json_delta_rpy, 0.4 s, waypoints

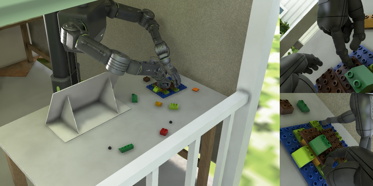R 496 -17 43, -3 -8 -100, 33 94 -8, 0, tips 28 65 79, 24 92 102, 5 34 54, -8 32 50, -18 31 46. L 521 87 45, 0 0 -100, -80 60 0, 81, tips 13 22 97, 18 -100 97, 4 -101 99, -11 -101 96, -24 -97 78. Base. Camera 806 -1604 1077, -22 81 -55, 96 27 0

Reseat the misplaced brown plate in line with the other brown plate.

{"right": {"position": {"x": -3.9, "y": -2.3, "z": -16.5}, "rotation": {"roll": -3.8, "pitch": 0.9, "yaw": 0.5}, "thumb": {"thumb_x": 0.0, "thumb_y": -0.1, "thumb_z": 0.0}, "index": {"index_x": 1.2, "index_y": -11.2, "index_z": 3.4}, "middle": {"middle_x": 0.0, "middle_y": 0.0, "middle_z": -0.1}, "ring": {"ring_x": 0.1, "ring_y": 0.0, "ring_z": 0.7}, "little": {"little_x": 0.1, "little_y": 0.0, "little_z": -0.1}}, "left": {"position": {"x": 1.0, "y": 1.3, "z": -8.9}, "rotation": {"roll": 1.7, "pitch": 2.2, "yaw": 0.0}, "thumb": {"thumb_x": 0.2, "thumb_y": 0.0, "thumb_z": 0.0}, "index": {"index_x": -0.1, "index_y": 0.7, "index_z": 0.3}, "middle": {"middle_x": 0.1, "middle_y": -0.2, "middle_z": -0.2}, "ring": {"ring_x": 0.1, "ring_y": 0.7, "ring_z": 0.6}, "little": {"little_x": -0.1, "little_y": -0.9, "little_z": -0.4}}, "base": {"forward": -0.1, "left": 0.7, "turn_left": 0.0}}
